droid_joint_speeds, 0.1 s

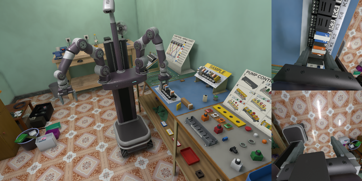R joints 60 5 32 97 0 46 -60, 240 -497 140, 0 0 -100, 0 -100 0, 94. L joints 38 0 40 126 0 14 141, 240 329 45, 0 0 -100, -1 -100 0, 48. Torso joints 643. Base. Camera 1386 -256 776, -83 22 -51, 31 94 -10

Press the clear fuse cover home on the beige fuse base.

[0.00, 0.00, 0.00, 0.00, 0.00, 0.00, 0.00, 0.00, 0.00, 0.00, 0.00, 0.00, 0.00, 0.00, 0.00, 0.33, 0.000, 0.000, 0.000, 0.00]
